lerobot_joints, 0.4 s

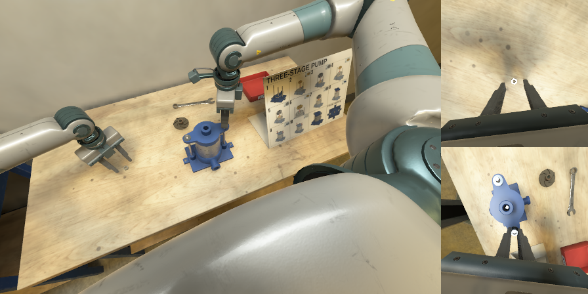R joints 91 51 -100 131 -96 82 -158, 457 -229 186, 0 0 -100, 86 -52 0, 16. L joints 72 37 -95 105 72 -78 94, 557 169 45, 0 0 -100, 40 -91 0, 50. Torso joints 840. Base. Head -28 60. Camera 116 -32 688, 44 -24 -86, -47 -88 0
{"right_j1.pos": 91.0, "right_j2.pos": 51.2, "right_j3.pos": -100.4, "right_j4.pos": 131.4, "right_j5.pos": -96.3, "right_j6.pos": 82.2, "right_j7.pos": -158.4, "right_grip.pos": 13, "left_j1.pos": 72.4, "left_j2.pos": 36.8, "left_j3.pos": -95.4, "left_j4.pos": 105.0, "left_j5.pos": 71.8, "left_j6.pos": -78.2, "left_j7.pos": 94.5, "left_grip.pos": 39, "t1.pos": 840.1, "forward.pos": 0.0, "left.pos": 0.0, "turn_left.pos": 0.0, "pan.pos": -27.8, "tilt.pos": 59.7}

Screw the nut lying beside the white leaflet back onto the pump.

{"right_j1.pos": 90.1, "right_j2.pos": 51.1, "right_j3.pos": -99.1, "right_j4.pos": 131.2, "right_j5.pos": -96.2, "right_j6.pos": 83.1, "right_j7.pos": -123.7, "right_grip.pos": 0, "left_j1.pos": 72.6, "left_j2.pos": 36.9, "left_j3.pos": -95.3, "left_j4.pos": 105.1, "left_j5.pos": 72.0, "left_j6.pos": -78.3, "left_j7.pos": 94.5, "left_grip.pos": 39, "t1.pos": 837.9, "forward.pos": 0.0, "left.pos": 0.0, "turn_left.pos": 0.0, "pan.pos": -27.7, "tilt.pos": 59.6}
